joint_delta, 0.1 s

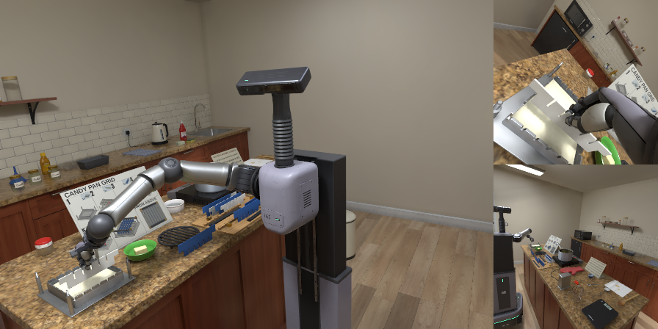R joints 112 36 42 65 -102 -79 111, 605 -381 105, 4 -13 -99, 12 -98 13, 0, tips 11 35 104, 19 44 105, 4 45 105, -8 37 47. Torso joints 826. Base. Camera 887 695 657, -67 -70 -26, -71 70 -8

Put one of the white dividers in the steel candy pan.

R493498497500499507510500t506530483i497484492m500484490r500500500 B500500500
